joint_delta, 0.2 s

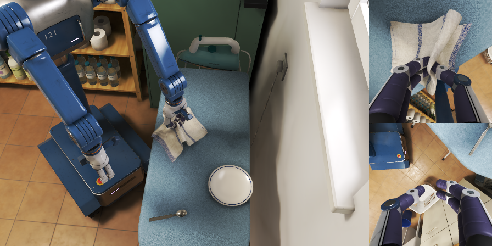R joints 133 -11 80 9 -52 2, 618 -151 1063, 0 0 -100, 100 0 0, 20, tips 0 -19 145, 12 18 146, -12 18 147. L joints 128 -8 94 7 -33 93, 568 182 959, 0 2 -100, 4 -100 -2, 0, tips 0 8 146, 12 -5 147, -12 -5 148. Torso joints 817. Camera 1171 -270 2063, -44 36 -82, 64 77 0

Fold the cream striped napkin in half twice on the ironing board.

R500500500500500500501t500499500i500499500m500500500 L503500500499497500500t500484492i500513494m500514494
